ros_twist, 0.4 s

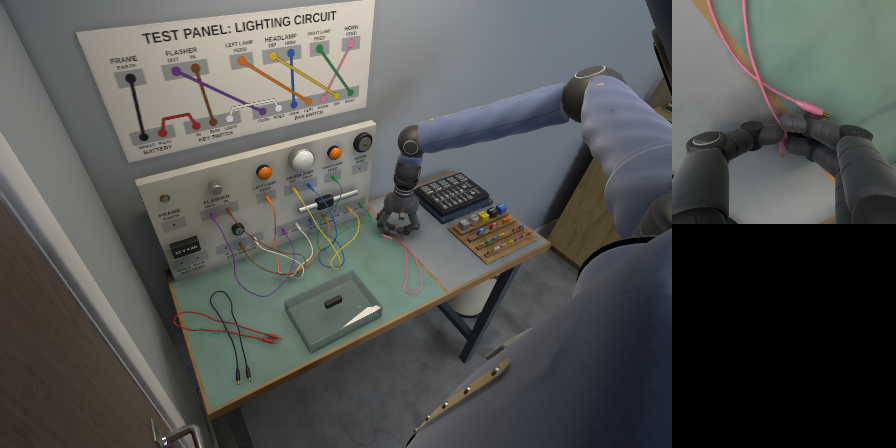R 717 -523 0, 1 1 -100, 74 67 1, 0, tips 0 -11 156, 15 4 158, -15 12 158. Base. Camera 110 247 912, 57 -47 -68, -62 -79 3

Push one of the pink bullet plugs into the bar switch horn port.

twist: {linear: {x: -0.001, y: 0.003, z: 0.029}, angular: {x: 0.00, y: -0.01, z: 0.01}}
gripper: {position: 0.000}
thumb: {thumb_x: 0.000, thumb_y: 0.000, thumb_z: 0.000}
index: {index_x: 0.000, index_y: 0.000, index_z: 0.000}
middle: {middle_x: 0.000, middle_y: 0.000, middle_z: 0.000}
cmd_vel: {linear: {x: 0.000, y: 0.000}, angular: {z: 0.000}}
